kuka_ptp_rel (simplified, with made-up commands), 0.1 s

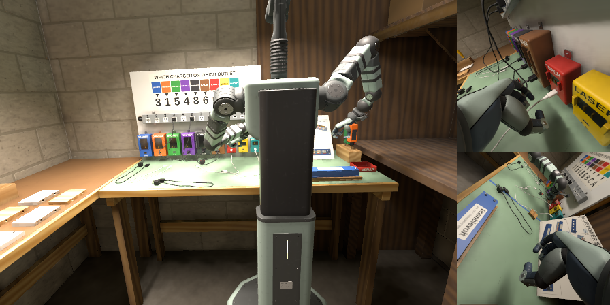R joints 153 35 -46 117 -37 -34 -104, 332 -380 173, 0 0 -100, 42 91 0, 14, tips 14 21 90, 14 58 91, 5 37 62, -9 33 55. L joints 37 22 134 95 15 112 -33, 556 191 94, 48 -1 -88, 0 -100 1, 14, tips 14 -21 90, 14 -58 91, 6 -36 62, -8 -34 55. Torso joints 828. Base. Camera -905 159 447, 97 5 -25, 4 -100 -5

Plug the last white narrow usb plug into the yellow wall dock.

R: PTP_REL {A1 0.04, A2 -0.04, A3 -0.06, A4 0.09, A5 -0.01, A6 0.04, A7 -0.05}
R: GRIP(14.2)
L: PTP_REL {A1 -0.06, A2 0.01, A3 -0.01, A4 0.16, A5 0.00, A6 0.11, A7 0.04}
L: GRIP(13.5)
